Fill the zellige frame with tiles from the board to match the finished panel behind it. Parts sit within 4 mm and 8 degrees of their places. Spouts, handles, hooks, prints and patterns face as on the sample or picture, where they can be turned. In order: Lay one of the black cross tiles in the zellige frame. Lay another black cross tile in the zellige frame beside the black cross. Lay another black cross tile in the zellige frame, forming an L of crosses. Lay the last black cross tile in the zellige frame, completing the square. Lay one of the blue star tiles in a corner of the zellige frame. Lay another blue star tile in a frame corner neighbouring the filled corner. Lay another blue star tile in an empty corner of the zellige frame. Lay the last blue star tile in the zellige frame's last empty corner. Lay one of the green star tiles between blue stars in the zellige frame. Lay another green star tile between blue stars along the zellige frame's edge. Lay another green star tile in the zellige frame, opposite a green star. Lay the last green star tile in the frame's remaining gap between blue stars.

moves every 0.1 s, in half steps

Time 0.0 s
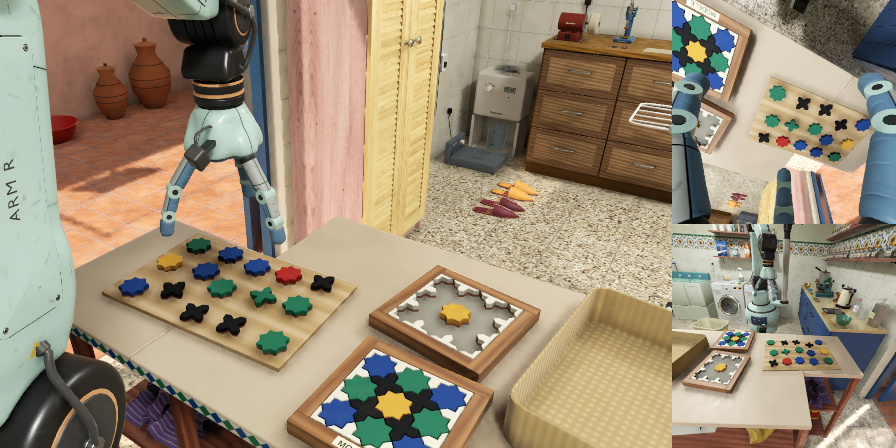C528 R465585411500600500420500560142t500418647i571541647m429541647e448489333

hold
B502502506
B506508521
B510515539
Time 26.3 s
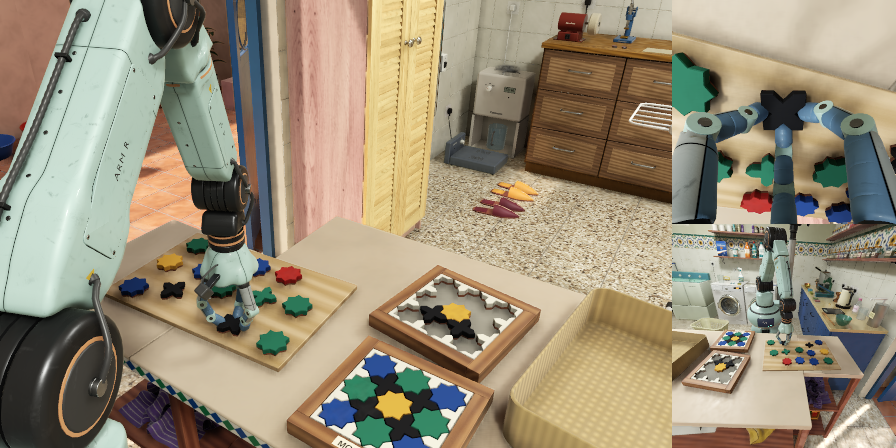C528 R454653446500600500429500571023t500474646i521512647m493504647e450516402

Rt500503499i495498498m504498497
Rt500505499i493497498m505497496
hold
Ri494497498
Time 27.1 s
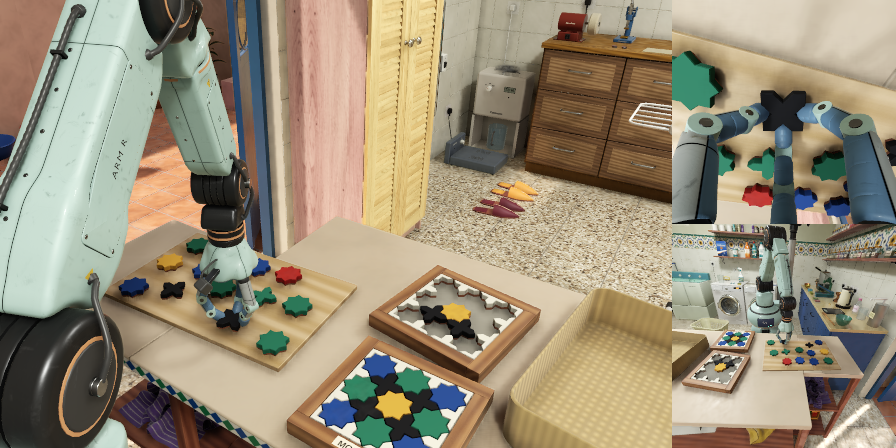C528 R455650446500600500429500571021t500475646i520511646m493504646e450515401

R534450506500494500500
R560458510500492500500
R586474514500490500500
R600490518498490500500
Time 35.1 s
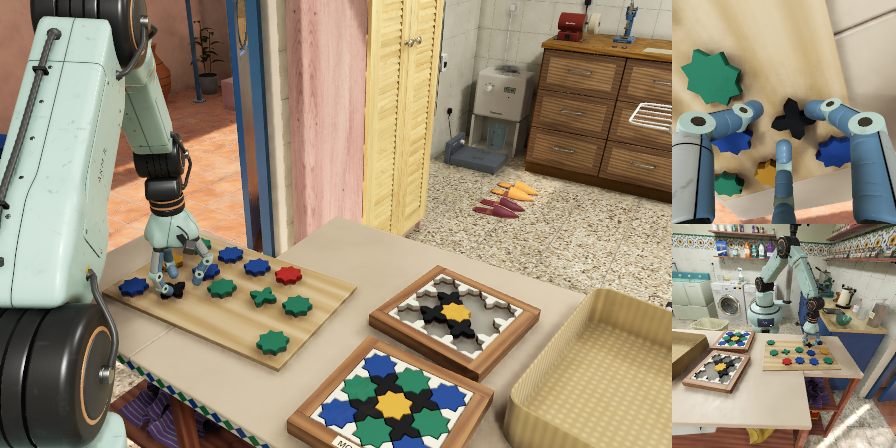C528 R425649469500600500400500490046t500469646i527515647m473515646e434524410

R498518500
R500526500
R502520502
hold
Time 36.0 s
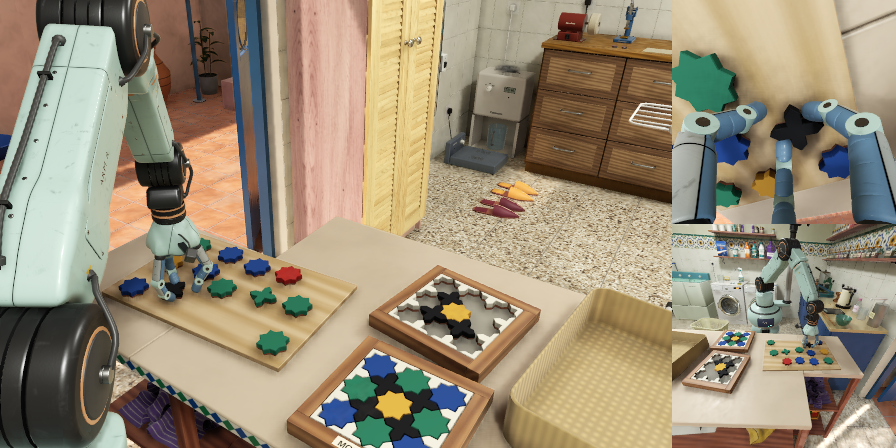C528 R425653469500600500400500490040t500472646i524514647m475514647e434526412

Rt500505500i496497500m504498500
Rt500505500i496497500m504498500
Ri495498500m504498500
Rt500505500i498499500m502499500
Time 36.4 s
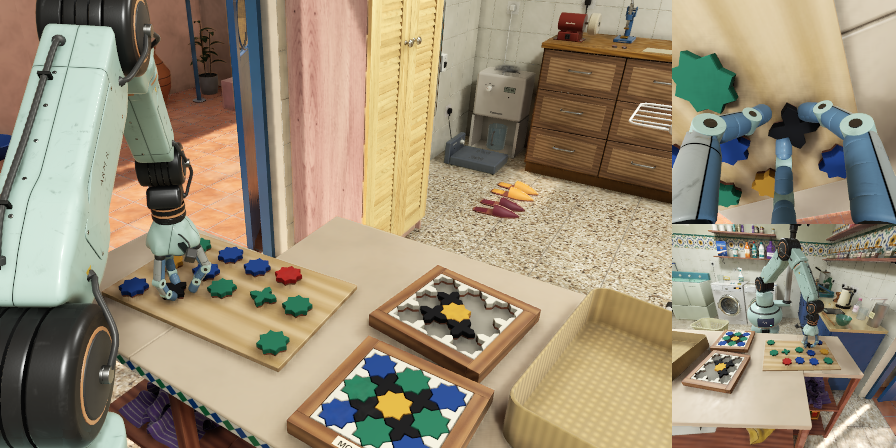C528 R425653469500600500400500490031t500478646i521511647m478512647e434526412

Rt500505500i500501500m500500499
Rm500500499
Rt500505500
Rt500505500
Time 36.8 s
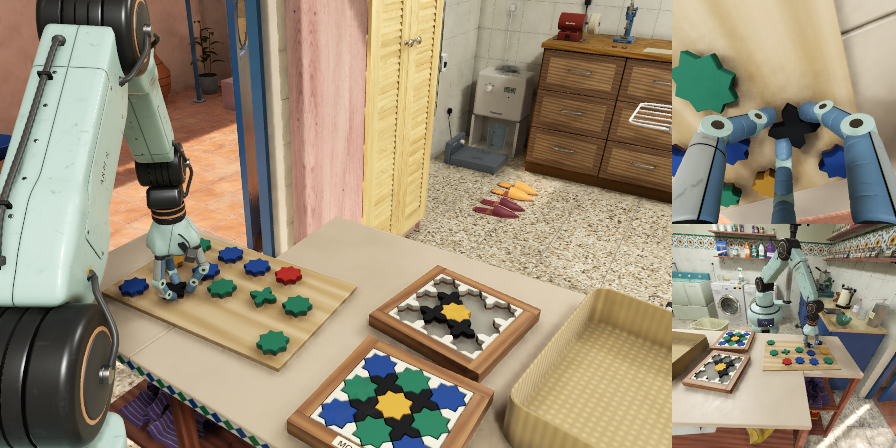C528 R425653469500600500400500490029t500483646i522512647m478512646e434526412

Rm500501500
Rt500505500
Rt500505500
Rt500505500
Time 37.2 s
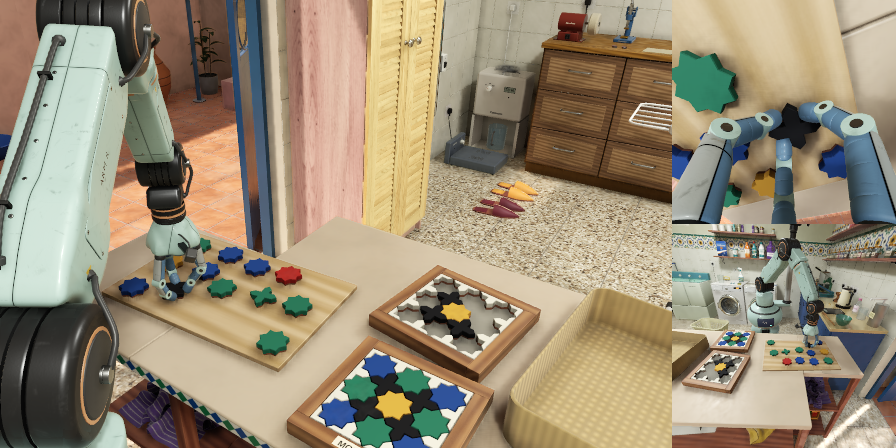C528 R425653469500600500400500490024t500490647i522512647m478513646e434526412

Rt500505500
Rt500505500
Rt500501499i497498498m502499499
Rt500502498i493495497m505496498
hold
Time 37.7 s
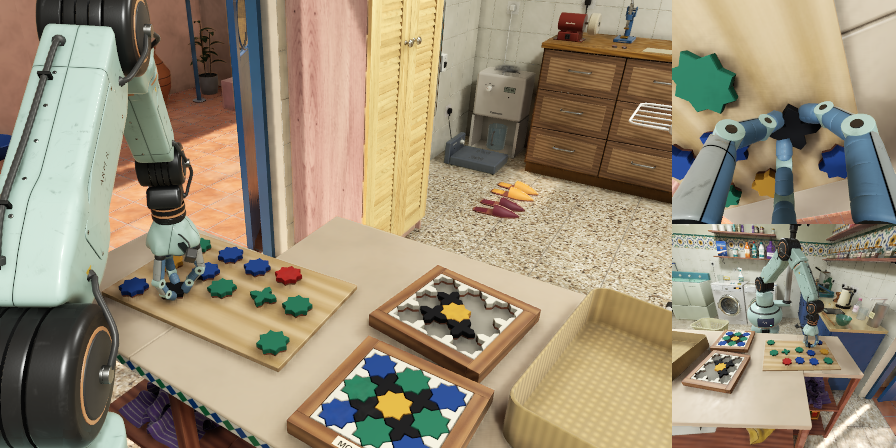C528 R425653469500600500400500490022t500492646i521512646m478512646e434526412

Rt500504498m506497498
hold
R500490500m505498499
R500474500i494497498
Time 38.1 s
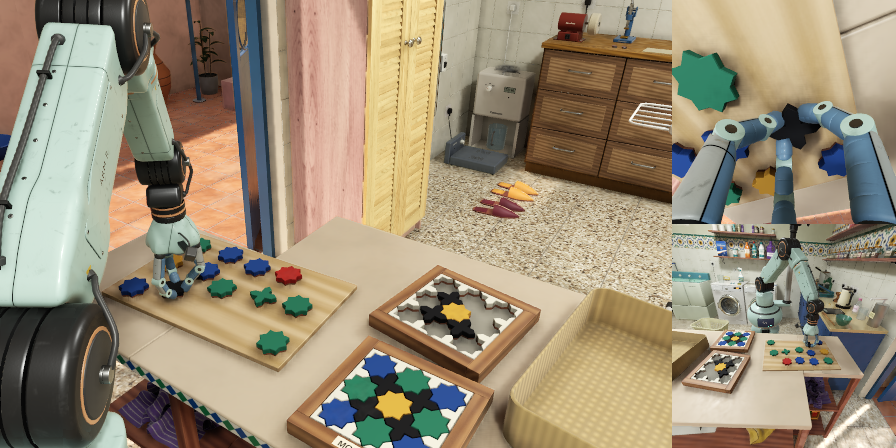C528 R425652469500600500400500490021t500492646i520512646m479512646e434526412

R512458498
R538448494
R568456490
R594476488500502500500
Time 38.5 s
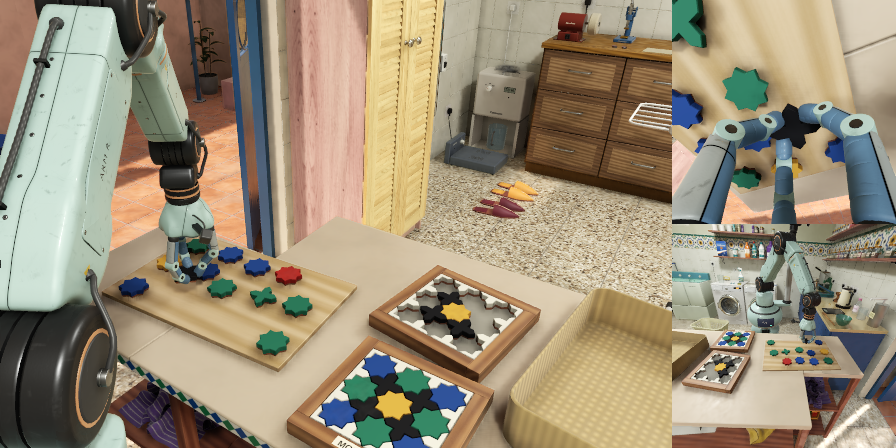C528 R435643468500600500400500491021t500492646i520512646m479512646e438520407

R610490487
R614498485
R610500487
R612500487i494496498m506497498
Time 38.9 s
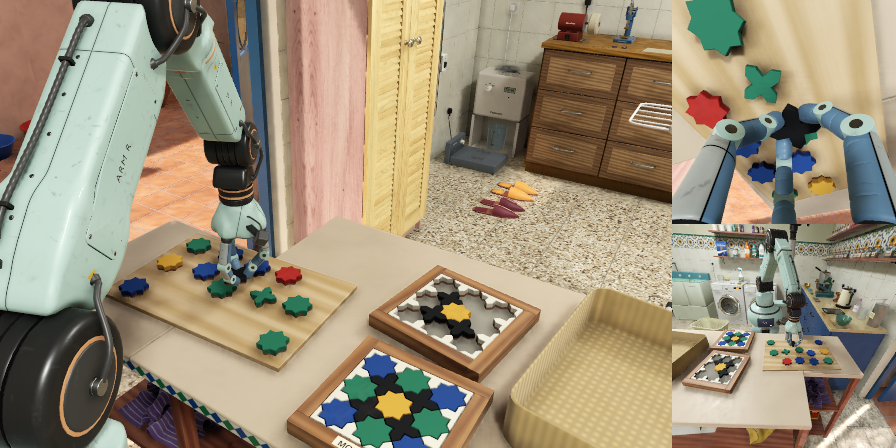C528 R456642465499600500400499491021t500492646i520512646m479512646e450518404

R614500487
R612500485500502498500t500504498
R610500485
R612500487
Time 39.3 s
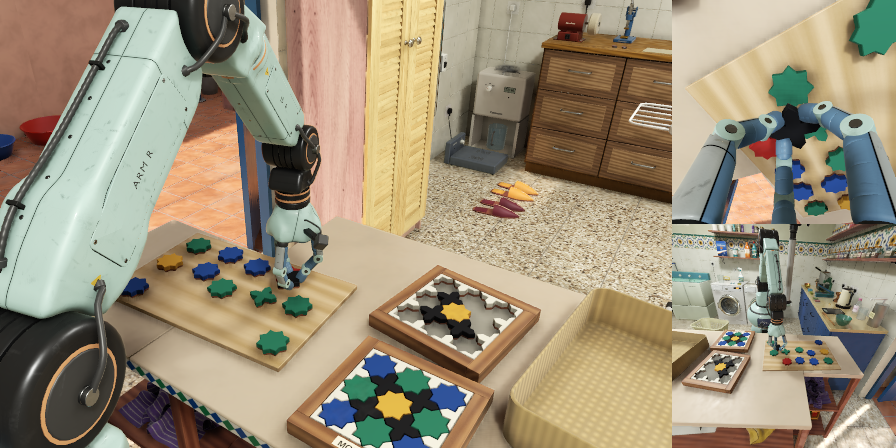C528 R480642462500600500400500492021t500492646i520512647m479512646e461520403

R612500485
R610500485500502500500
R612500487
R610500485
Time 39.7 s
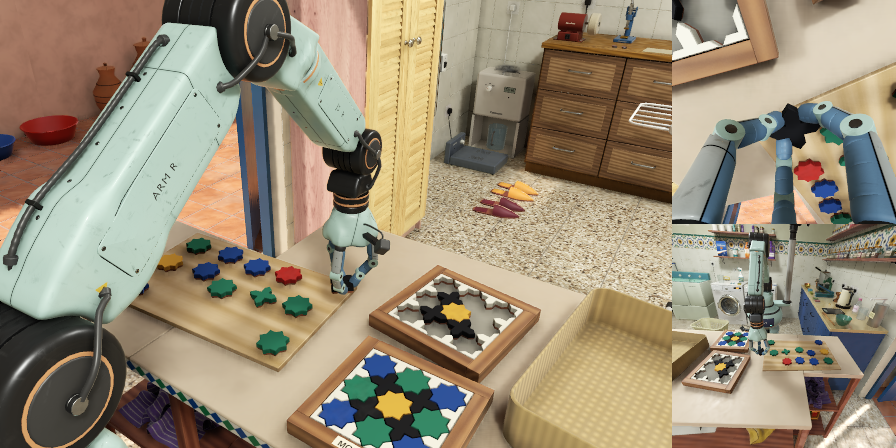C528 R508642459499600500400499493021t500492646i520512647m479512646e472524401

R610500485
R610498487
R610500485500502498500
R612500485
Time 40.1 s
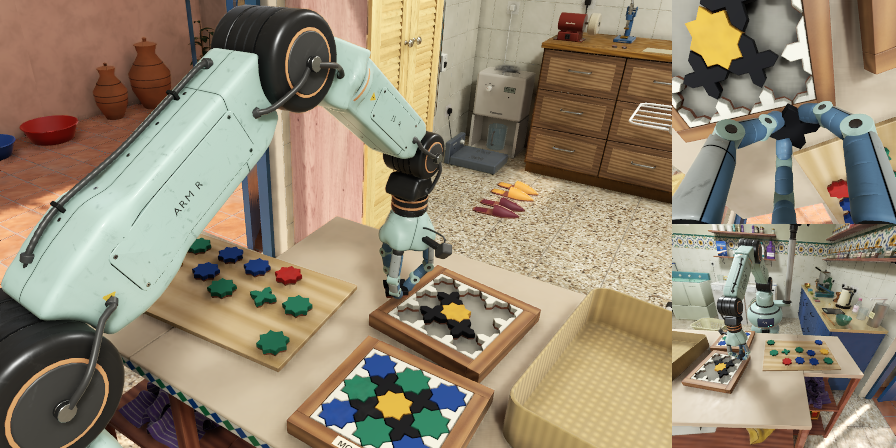C528 R529642456499600500400499493021t500492646i520512647m479512646e484532400

R610500485
R610500485
R606502486
R600506486
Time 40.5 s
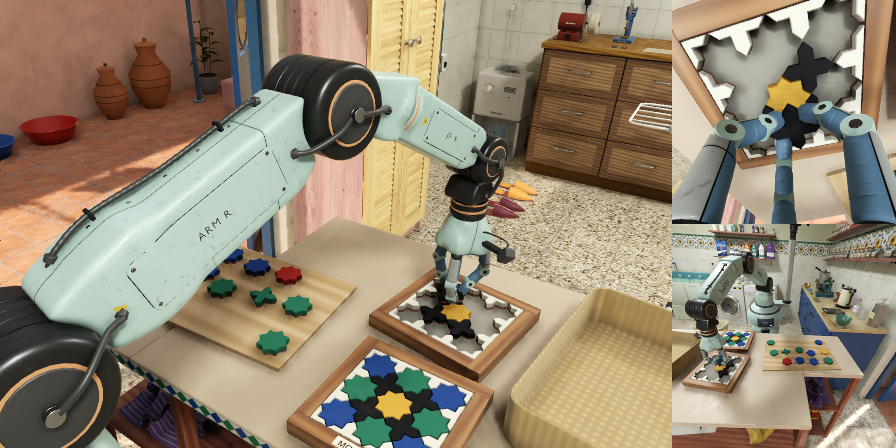C528 R555642453499600500400499494021t500492646i520512647m479512646e496544398

R582512488
R558518492
R532518496500502498500
R512514498
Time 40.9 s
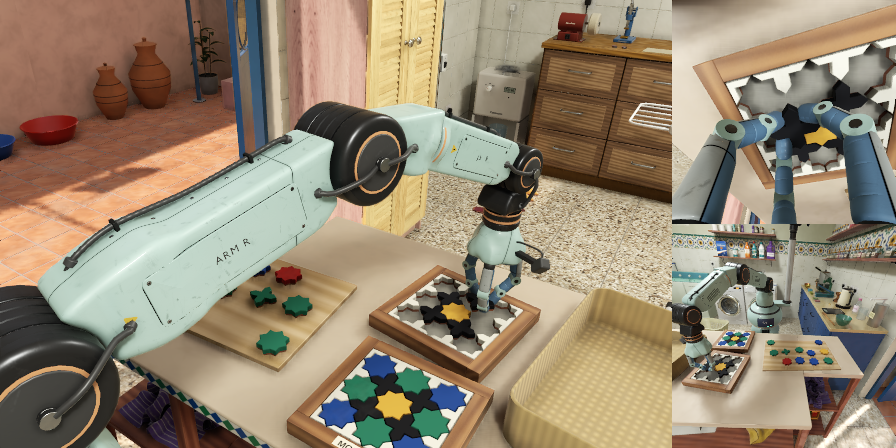C528 R566646451500600499400500495021t500492646i520512647m479512646e504557397

R502508500
hold
hold
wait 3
R500504502
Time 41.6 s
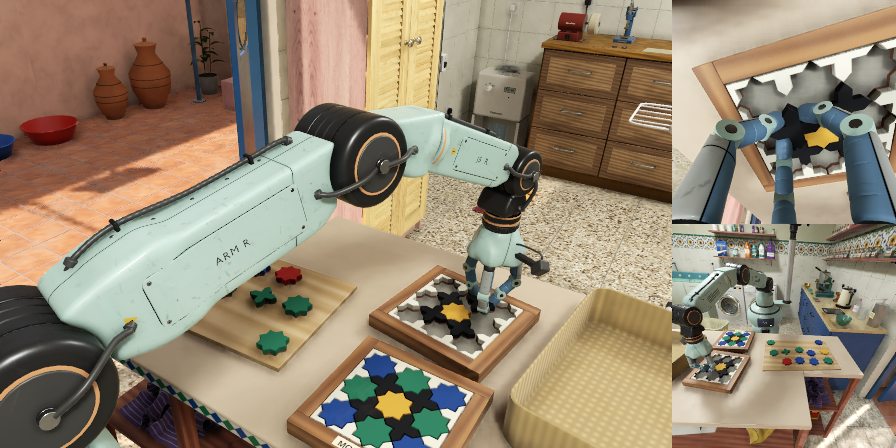C528 R566646451500600500400500495021t500492646i520512647m479512646e504557397

R498510502
R498518502
R500522500
R500522500
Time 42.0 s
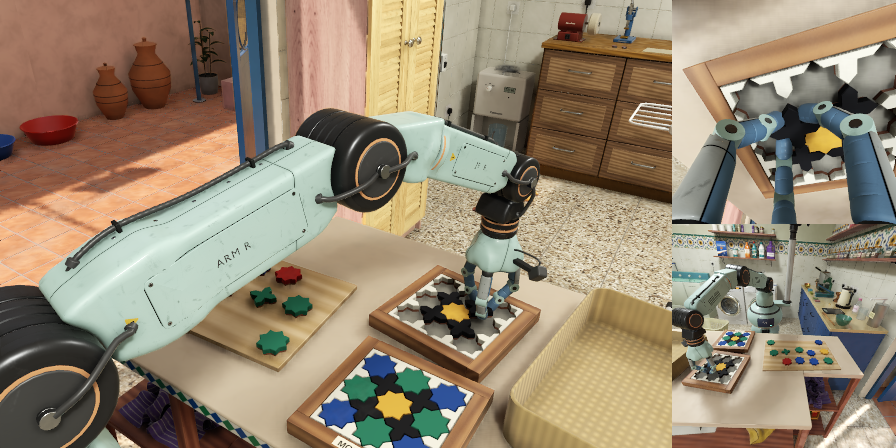C528 R566649452500600499400500495021t500492646i520512647m479512646e504559398

R500518500
R500510500
hold
hold
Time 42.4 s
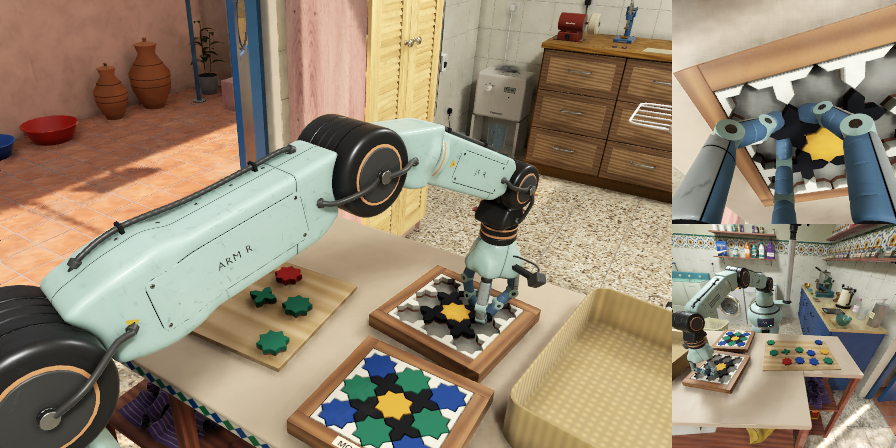C528 R566652452500600500400500495021t500492646i520512647m479512646e504561398

Rt500503499i495498499m505498498
Rt500501500i498499500m502499500
Rt500499500i501500500m499501500
Rt500497500i503502500m497502500
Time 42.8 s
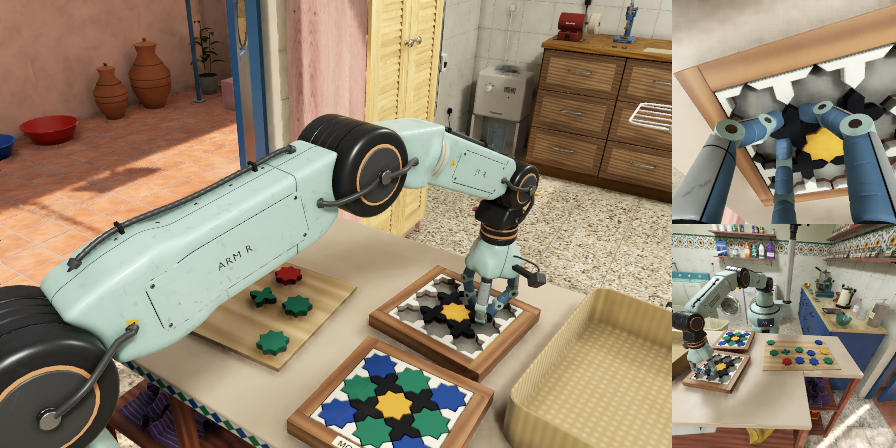C528 R566652452500600500400500495022t500492647i521512647m479513647e504561398

Rt500495500i505503500m495503500
Rt500476499i515509499m485509500
Rt500473500i515509499m485508500
Ri509505500m491505500
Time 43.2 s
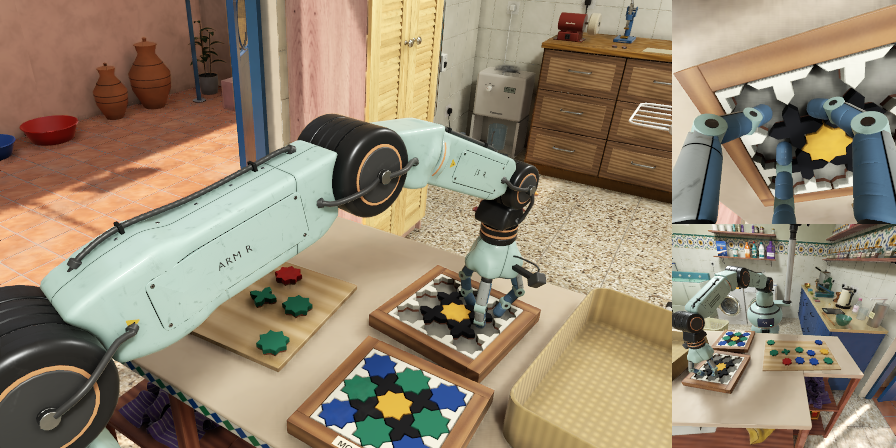C528 R566652452500600500400500495052t500472647i532519647m467519647e504561398

Ri501500500m500500499
Ri497498500m503498500
R500498500
R500484500
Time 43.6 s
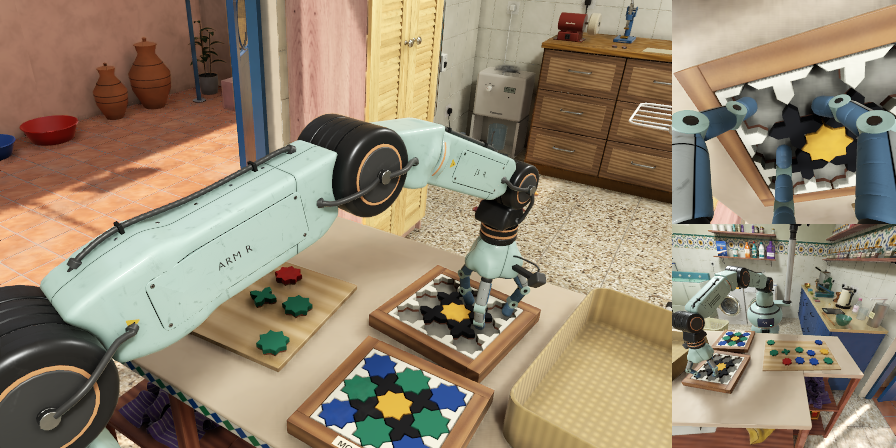C528 R566652452500600500400500495060t500463647i534519647m466519646e504561398

R496468502
R474456510
R448456520
R424470528
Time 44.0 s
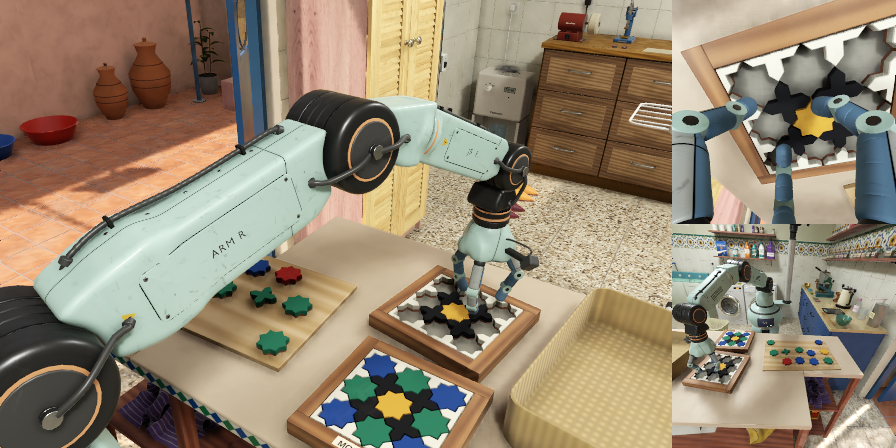C528 R561644454500600500400500495059t500462647i533519647m467519647e500552399

R406486534
R398496538500500502500
R396498538
R398500538
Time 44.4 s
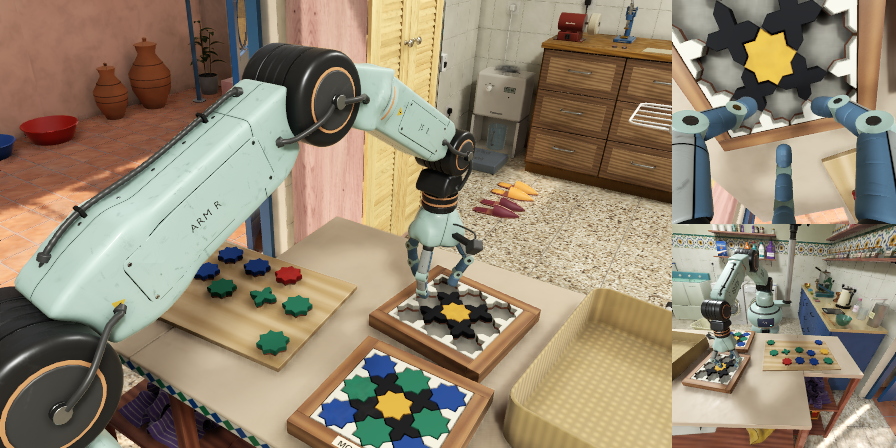C528 R539642461500600500400500495059t500462647i533519647m467519647e489540402

R398500536
R398500538
R398498538
R398500538
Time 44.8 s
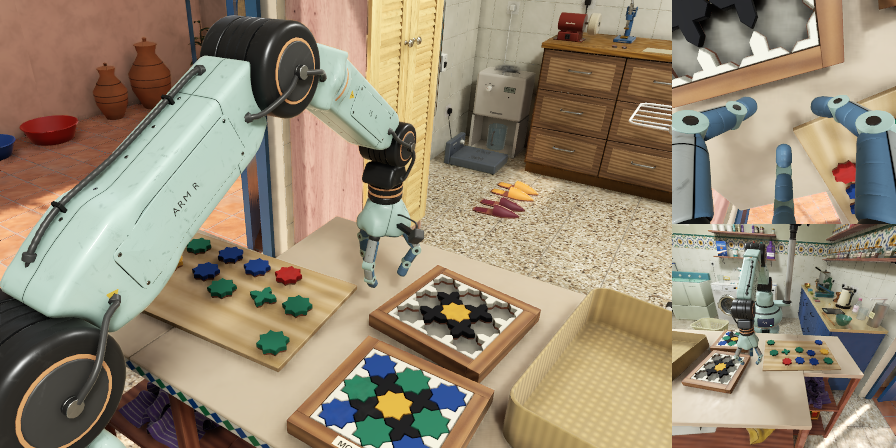C528 R517642469500600500400500495059t500462647i533519647m467519647e478534406

R400500538
R400500536
R398500536
R396500538
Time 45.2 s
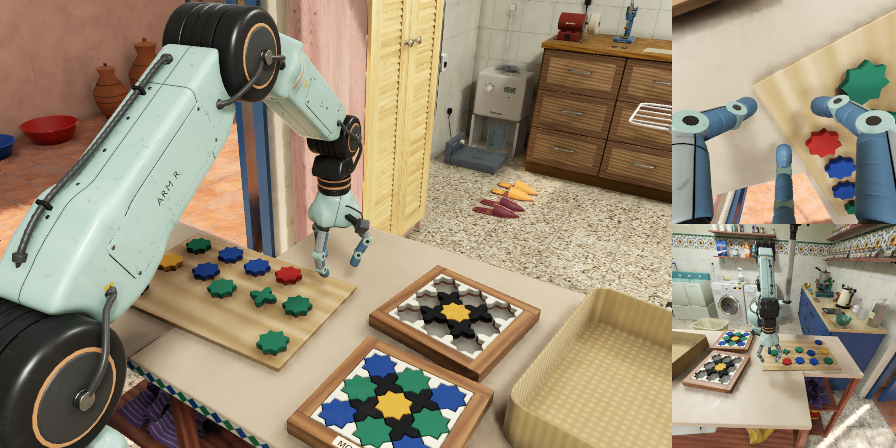C528 R495642477500600500400500495059t500462647i533519647m467519647e468532410

R396500538
R398500536
R400502536
R406506534
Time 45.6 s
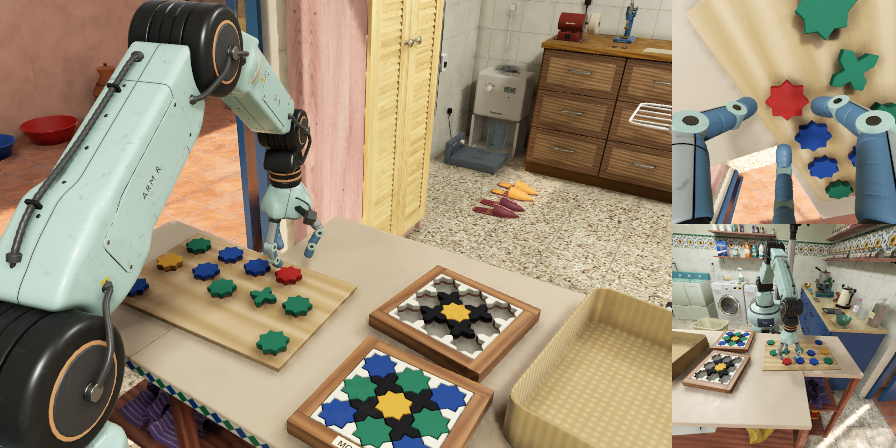C528 R476642483500600500400500495059t500462647i533519647m467519647e457532414

R414512530
R438520522
R464528514
R486522506
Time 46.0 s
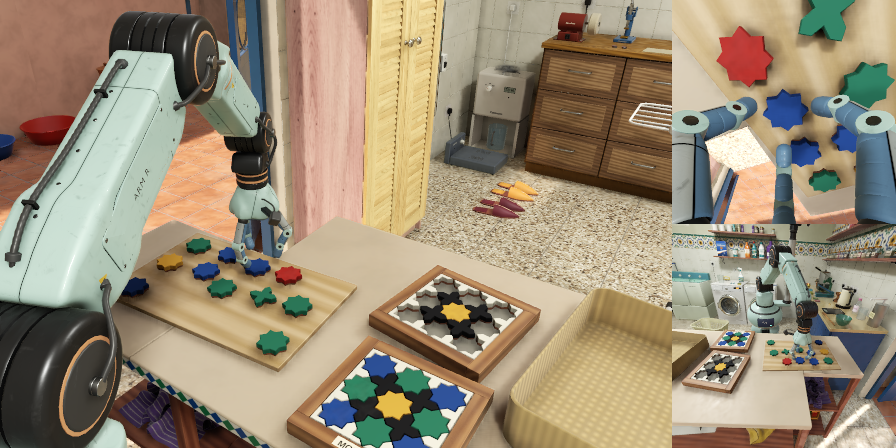C528 R459646489500600500400500495059t500462647i533519647m467519647e451536418

R496514502
hold
hold
hold
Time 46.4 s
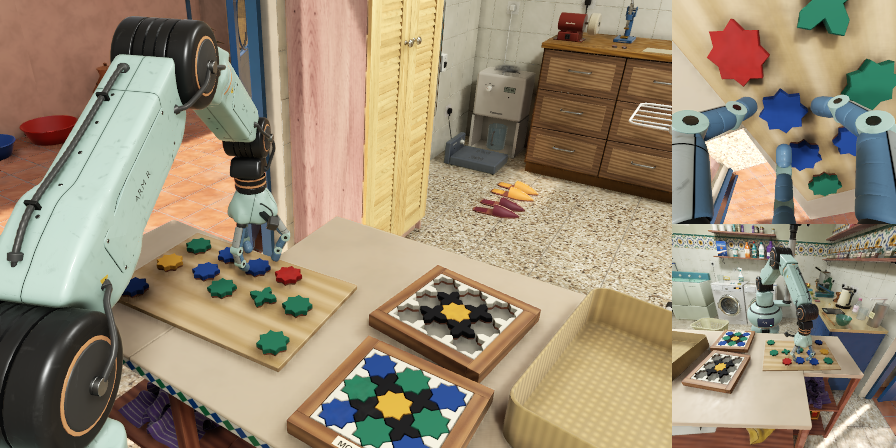C528 R459648489500600500400500495059t500462647i533519647m467519647e450537418

hold
hold
R502504502
R504512504
R502522504
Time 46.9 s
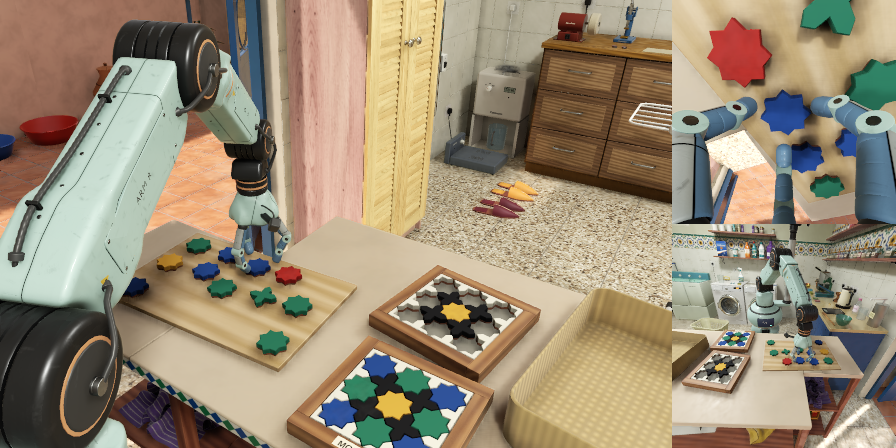C528 R459650490500600500400500495059t500462647i533519647m467519647e451538419

R500528502
R500522500
hold
hold
hold
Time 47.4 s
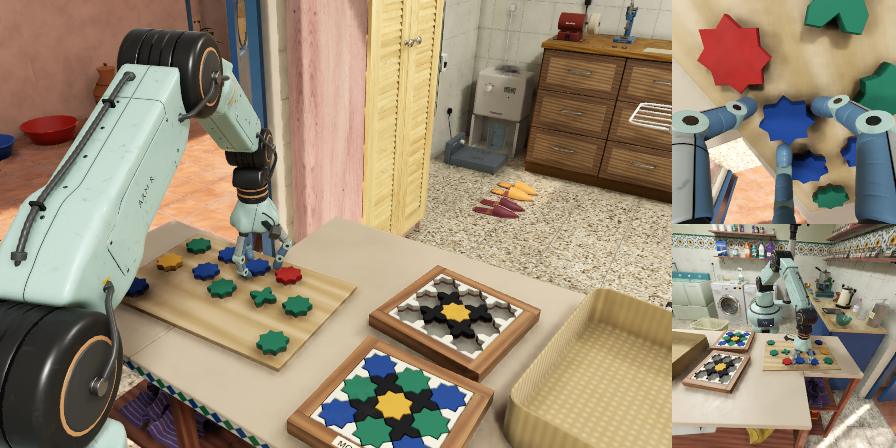C528 R459653490500600500400500495059t500462647i533519647m467519647e451541420

Rt500512500i490494500m511494500
hold
Rt500512500i489494500m511494500
Rt500501499i498499499m502499499
Rt500502498i494497497m504498497
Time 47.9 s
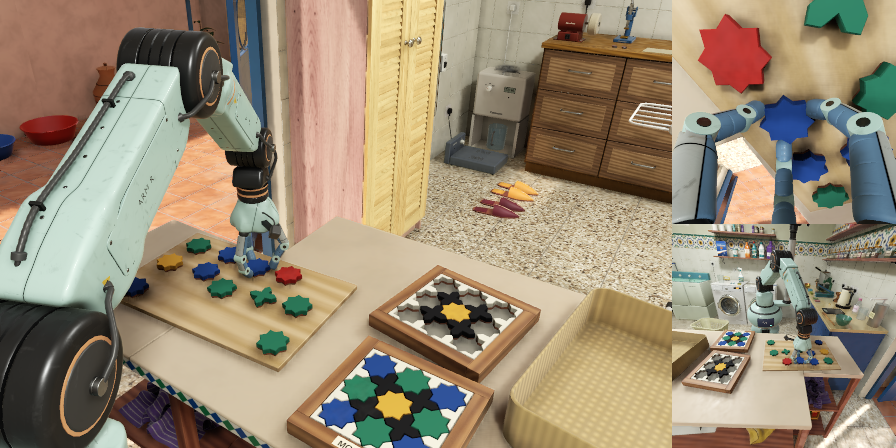C528 R459653490500600500400500495044t500471648i527516648m474515648e451540420

hold
R500490500i495497498
R500472500t500503499
R512458492
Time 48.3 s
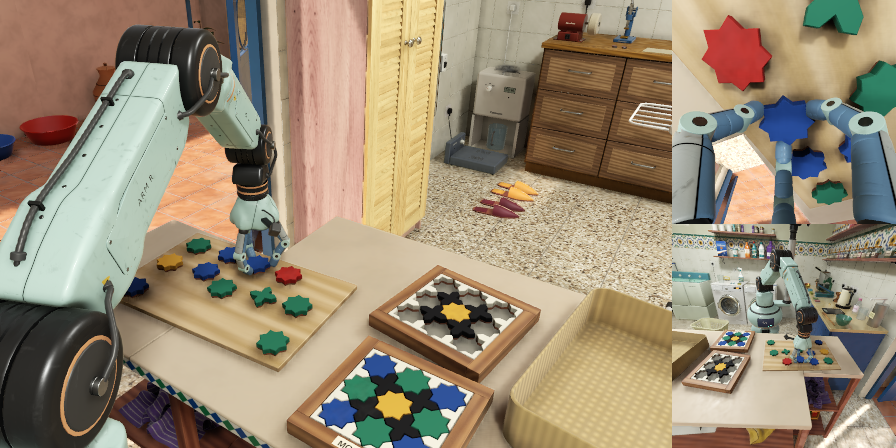C528 R459650490500600500400500495045t500470646i527515647m474515646e451539419

R536450480500498500500m504499499
R564458466500496500500
R586476454500496500500
R598492446498496500500
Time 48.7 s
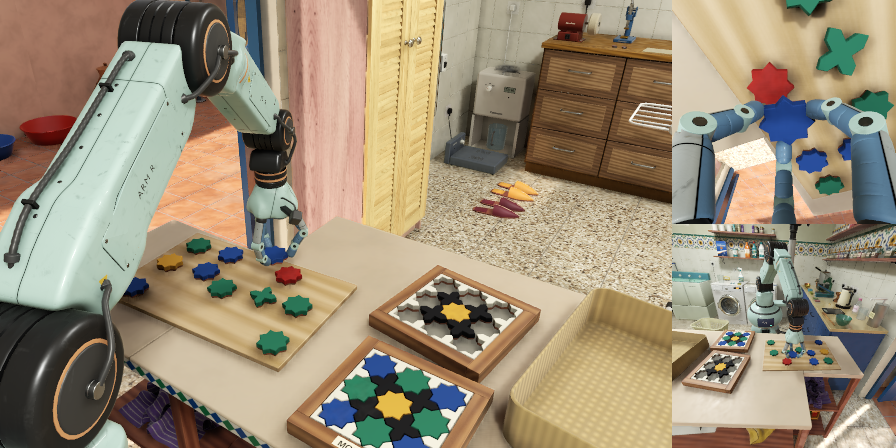C528 R471642483500600501400500493045t500470646i527515647m474515646e457531413

R600496446498494500500
R600498446500494500500
R600500444500496498500
R600500444500496498500
